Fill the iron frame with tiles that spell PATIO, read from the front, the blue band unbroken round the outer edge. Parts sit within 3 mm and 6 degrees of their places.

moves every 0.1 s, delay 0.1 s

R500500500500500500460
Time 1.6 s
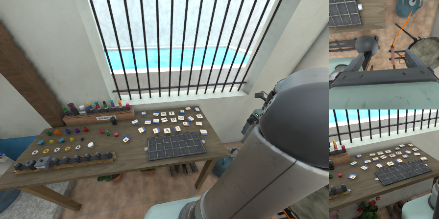C539 R605606336500600500599500514110e542526274

R498500504500503500460
R496501511500507500460
R491510523500515500500
R486522536500523500500
R482531545500529500486
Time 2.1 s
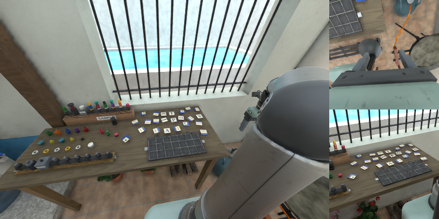C539 R601610345500600500600500492070e544528279

R480535549500532500500
R480537550500533500500
R480538551500533500500
R480539551501534500500
R480540551501534500500
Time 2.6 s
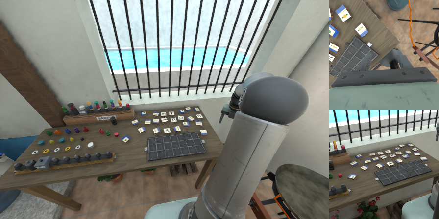C539 R590631373500600500576500435066e549536301

R480541550500533500500
R480542550500533499500
R480544551501534499500
R480544551501534500500
R481544549501533500500
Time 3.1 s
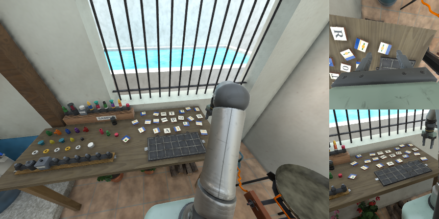C539 R579654401500600499523499403066e547554328

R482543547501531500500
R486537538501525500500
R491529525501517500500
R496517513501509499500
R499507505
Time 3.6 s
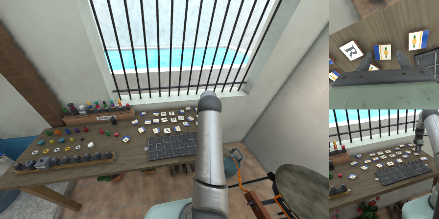C539 R572672418500600500483500401066e543573343

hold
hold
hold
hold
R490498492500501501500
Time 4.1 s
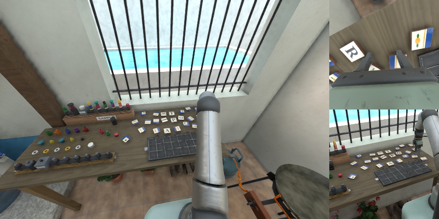C539 R572672418500600500483500401066e543573343

R480497483
R476498480500501500500
R479502482
R487503489500501500500
hold
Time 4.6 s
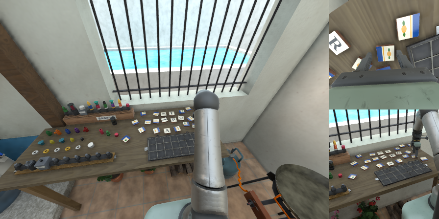C539 R562672410500600501481501402066e537565338

hold
hold
R500505500
R500510500
R501508500
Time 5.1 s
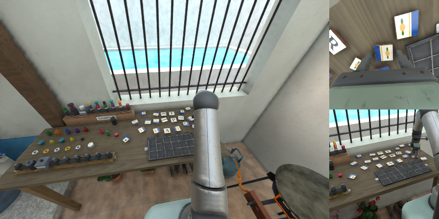C539 R562675410500600501481500402066e537566339

R501503500500500500472
R500501500
hold
hold
R499499500
R495491497500499500500
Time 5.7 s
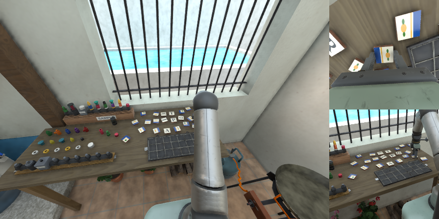C539 R562675410500600501481500402049e537566339

R490482491500497500500
R478481481500494500500
R466486471499490500500
R457492464499488499500
R454496461500487500500
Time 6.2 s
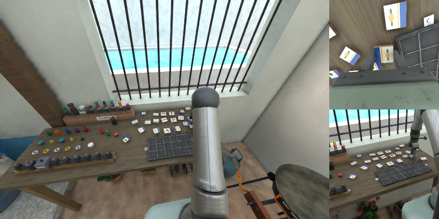C539 R550668400500600500492500400049e529553329

R455500462500487500500e486478476
R459504465499488500500
R470508474499491500500
R481510484500495500500
R492507493500498501500
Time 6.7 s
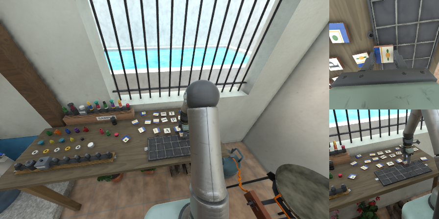C539 R531669383500600500512500401049e524546321

R497503498
hold
hold
R501503499
R501507497
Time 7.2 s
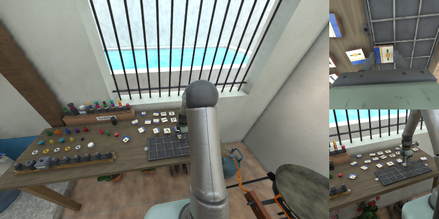C539 R528672381500600500514500401049e523546321

R501507498
R500505500
hold
R500501500500500500517
hold
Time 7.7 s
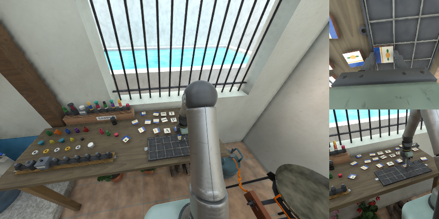C539 R528674381500600500514500401049e523547322

hold
hold
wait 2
R502493505
R505486512
R511486525500501500500
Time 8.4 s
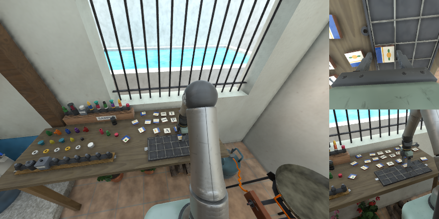C539 R529672382500600500514500401066e523547322

R516491536500503500500
R519496544500503500500
R520499547500503500500
R520503546500503500500
R518507541500503500500
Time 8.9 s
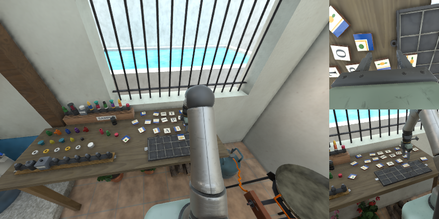C539 R540669406500600500508500400066e528558334

R514510530
R509511519501501499500
R504507509
hold
hold
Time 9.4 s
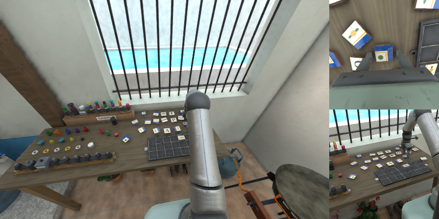C539 R544673416500600500506500400066e530567340

hold
R499504501
R499507501
R499506500
R499503499500500500472
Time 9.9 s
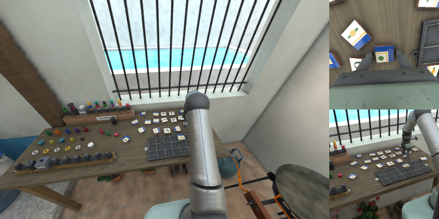C539 R544675416500600500506500400066e529568341

R500501500
hold
hold
R500499499
R501491497500496500500
R502482494500490500500
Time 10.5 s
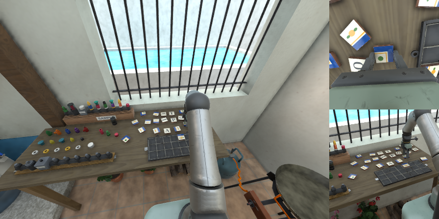C539 R544674415500600500509500400049e530567340

R504482489500483501500
R506488484500476501500
R509493479500467500500
R510495475500461500500
R511497472499458500500
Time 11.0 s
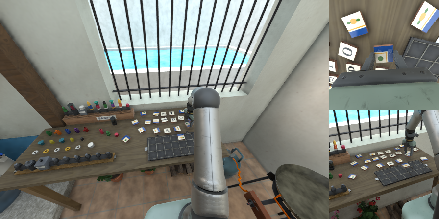C539 R548668406500600501557501418049e536557332

R511498472499457500500
R510499472500457500500e522485482
R511500473500458500500
R511502474500459500500
R509504476500463500500
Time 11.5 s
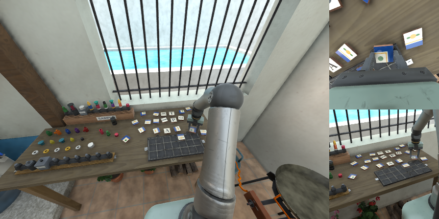C539 R553668391500600500599500485049e547550323

R506506482499473500500
R504507489499483500500
R502505495500491500500
hold
R500500500
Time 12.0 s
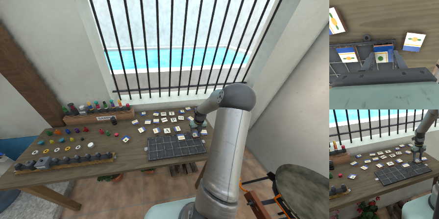C539 R555671385500600500599500515049e550549320

hold
R500501500
R500505500
R500509499
R500509499
R500506500
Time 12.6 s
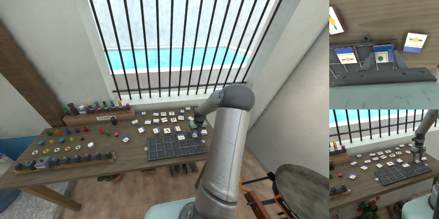C539 R555673385500600500599500514049e551550321

R500503500
R500501500500500500517
hold
hold
hold
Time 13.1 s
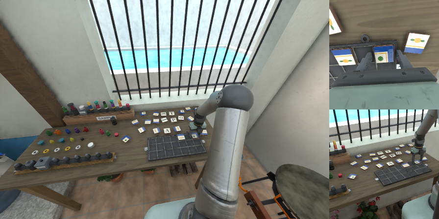C539 R555674385500600500599500514066e551550322

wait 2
R504493502500501500500
R512487505500503500500
R529489513500508500500
R543496518500512500500
R541505518500512501500
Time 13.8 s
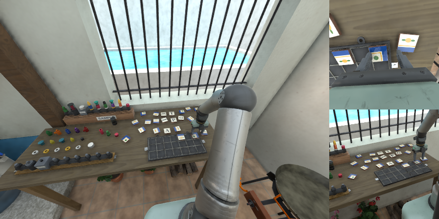C539 R564670388500600500600500506066e555552323

R530510513500509500500
R515509507
hold
hold
R500500500
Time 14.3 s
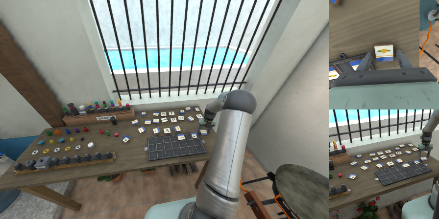C539 R575673393500600500600500495066e559557326

hold
R500504499
R500507499
hold
R500502500500501500472
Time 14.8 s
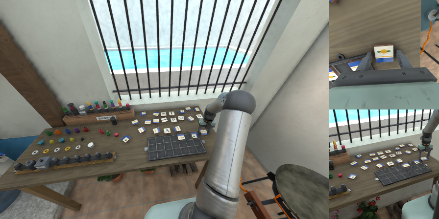C539 R575675393500600500600500495066e559558326

hold
hold
hold
R500499499
R496491496500499500500
R490482491500498500500
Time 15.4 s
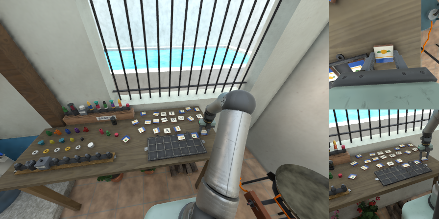C539 R574674392500600500600500495049e558556325

R478481480500497500500
R466487469500496500500
R458491462500495500500
R455494459500494500500
R455497458499494501500
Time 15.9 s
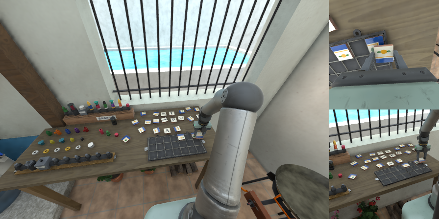C539 R556667375500600501600500503049e548543313

R455500458499494501500
R456502460499494500500
R460504463500495500500
R471507473500496500500
R482508484
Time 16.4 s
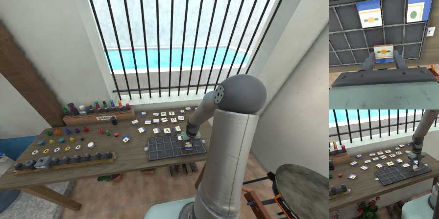C539 R534669356500600501599500513049e538536305

R491506493
R498502498
hold
hold
R500505500
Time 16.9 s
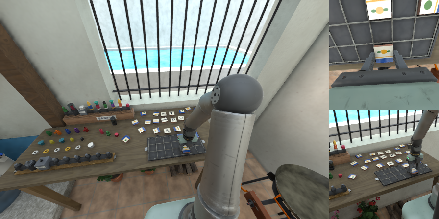C539 R532671354500600500599500514049e537536305

R500510500
R499509500
R499505500
R500503500
R500501500500500500517
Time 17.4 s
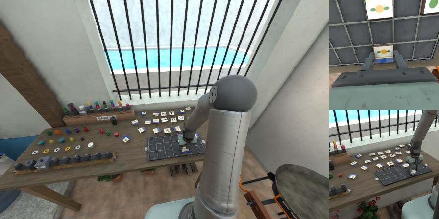C539 R532674354500600500599500514049e537538308

hold
hold
hold
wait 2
R501493506
R501486515
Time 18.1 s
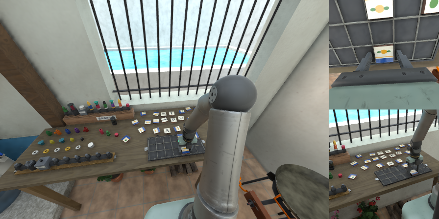C539 R532673355500600500599500514066e537537308

R502486531502500501500e507502503
R503489547503500501500e509509513
R505493558504500500500
R504495563505501500500
R504497564505501501500
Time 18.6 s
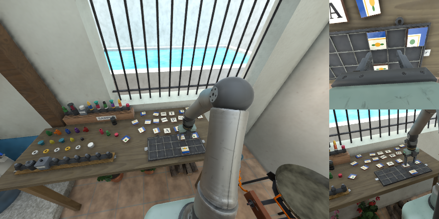C539 R534667380499600506599500513066e540543316

R504498564505500501500
R504499565505500501500
R504500565505501500500
R504501565505501500500
R504502565505500501500
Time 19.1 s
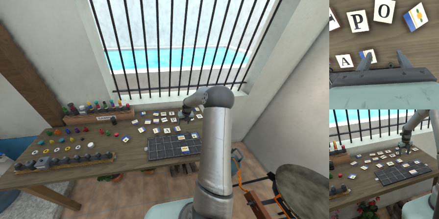C539 R536667416498599514599500512066e542558333

R505504565505500501500
R504506564505501500500
R503506559505501500500
R503507553505500500500
R503508542504500500500
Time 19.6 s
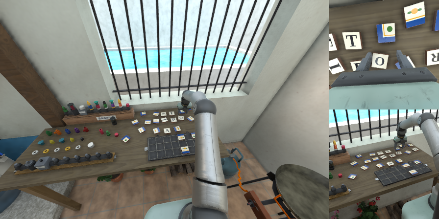C539 R539669448497598521599500512066e541586349

R501511529
R500508515502500500500
R501504506
hold
hold
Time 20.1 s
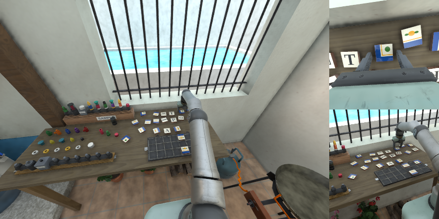C539 R539673457497597524599500511066e539600353

R499504501
R499508502
R499507501
R500503500500500500472
hold
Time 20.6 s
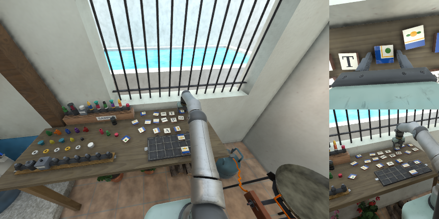C539 R539675457497597524599500511049e539602354

hold
hold
R500499500
R497491495
R493483488
R487483475
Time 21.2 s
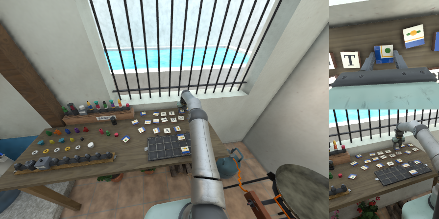C539 R538671455497597524599500511049e539594352

R480490464
R475493453
R471495447499499500500e495447472
R470497444e493454471
R470498444e488459471
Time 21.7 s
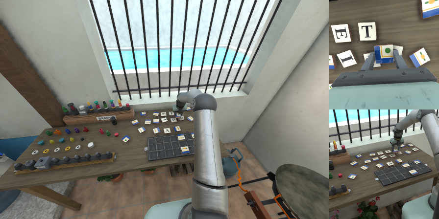C539 R524667430497597525599500512049e536565338

R469498444e484464472
R470498445e483468472
R470500445e482472472
R470500445499499500500e481475472
R470500445
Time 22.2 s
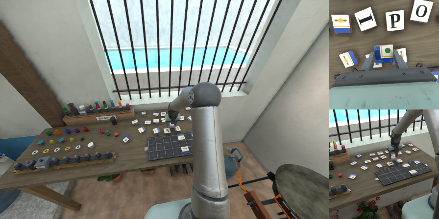C539 R507667400497597524599500513049e526547322

R471500445
R470501445
R470501445
R470502446500499500500
R471503446
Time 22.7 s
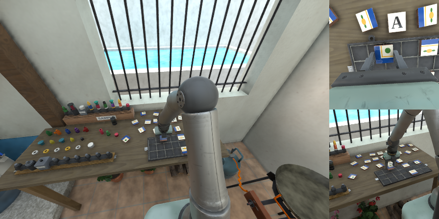C539 R490667370497597524599500514049e514537306

R472503448
R473503451
R479505462
R487506475
R493505488
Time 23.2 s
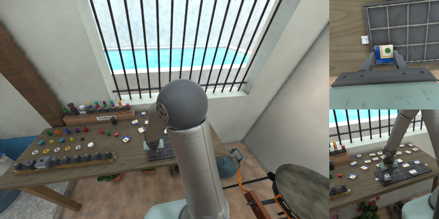C539 R478670347497597524599500514049e503534294

hold
hold
hold
R500505501
R500510502
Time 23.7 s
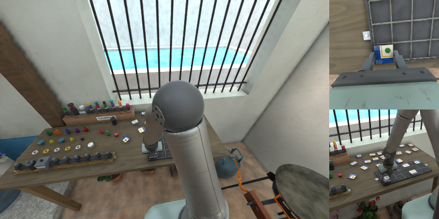C539 R477671346497597524599500514049e502535294

R499509501
R500505500
R500503500
R500503501499500500517
R500501501
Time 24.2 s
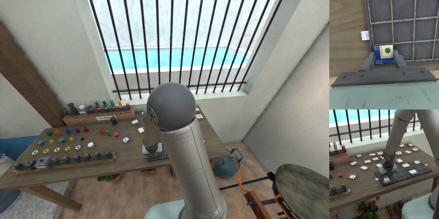C539 R477674346497597524599500514054e500536296

R500501501500500500500
hold
hold
hold
R496493502500498500500
R488486507499495500500
